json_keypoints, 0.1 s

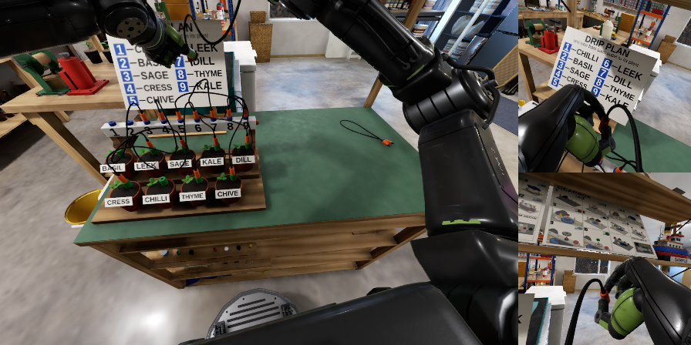R 617 -163 485, 87 9 -48, 45 -53 72, 2, tips 17 34 106, 18 57 109, 6 45 62, -10 43 56, -22 42 51. L 639 45 361, 46 -60 -65, -81 -59 -3, 2, tips 19 -34 106, 19 -57 108, 6 -45 63, -10 -43 56, -22 -42 51. Base. Camera 101 -15 492, 65 -14 -74, -21 -98 0
{"right": {"points": [512.9, -174.5, 542.5, 612.4, -157.5, 476.7, 622.5, -169.5, 492.7], "thumb": [17.2, 33.7, 106.5], "index": [18.3, 56.9, 108.8], "middle": [6.4, 45.3, 62.5], "ring": [-9.9, 43.1, 55.8], "little": [-22.0, 42.3, 50.5]}, "left": {"points": [583.4, 117.2, 440.0, 630.1, 39.0, 361.1, 647.9, 52.0, 361.8], "thumb": [18.6, -33.9, 106.2], "index": [19.3, -56.7, 107.8], "middle": [6.1, -45.2, 62.5], "ring": [-9.9, -43.0, 55.6], "little": [-21.7, -41.5, 50.8]}, "base": [0.0, 0.0, 0.000]}

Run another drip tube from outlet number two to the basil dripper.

{"right": {"points": [513.0, -174.9, 542.4, 613.1, -158.4, 477.5, 622.1, -169.1, 491.8], "thumb": [17.6, 40.5, 102.5], "index": [19.5, 48.6, 104.3], "middle": [6.5, 45.4, 62.4], "ring": [-10.0, 43.3, 55.6], "little": [-21.7, 42.3, 50.4]}, "left": {"points": [583.6, 116.8, 440.0, 631.0, 39.3, 361.0, 647.3, 51.2, 361.7], "thumb": [19.4, -40.0, 103.2], "index": [20.4, -49.0, 103.3], "middle": [6.1, -44.3, 63.1], "ring": [-10.0, -43.2, 55.2], "little": [-21.3, -41.5, 50.9]}, "base": [-7.2, 52.0, 0.044]}
